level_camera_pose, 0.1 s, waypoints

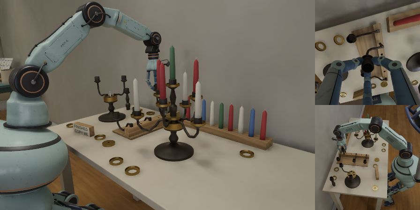R -16 253 1301, 5 100 -5, -1 -5 -100, 23, tips 0 -20 146, 18 10 146, -16 9 146. Base. Camera 1172, -1 26 96, 100 3 0
R496563575505600495499495400023t500500500i500500500m500500500 B500500500

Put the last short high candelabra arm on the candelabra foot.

R494560575505600495506495400008t500513494i482490490m518490490
